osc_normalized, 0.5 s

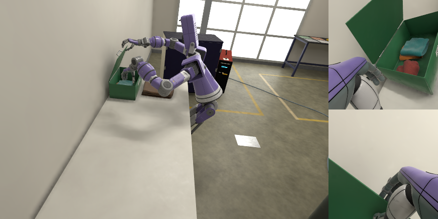R 742 -125 370, 64 35 -68, 60 33 73, 31, tips 15 24 124, 21 70 125, 4 69 125, -12 70 122. L 546 298 253, 0 0 -100, -87 49 0, 75, tips 15 -2 124, 21 -92 125, 4 -92 126, -12 -92 121. Base. Camera 24 1763 991, 12 -83 -54, -98 -20 9

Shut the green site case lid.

[-0.097, -0.017, -0.028, 0.000, 0.000, 0.000, 0.38, 0.000, 0.000, 0.000, 0.000, 0.000, 0.000, 0.000, 0.000, 0.000, 0.000, 0.000, 0.000, 0.000, 0.000, 0.000, 0.000, 0.000, 0.000, -0.56, 0.000, 0.000, 0.000, 0.000, 0.000, 0.000, 0.000, 0.000, 0.000, 0.000, 0.000, 0.000, 0.000, 0.000, 0.000]
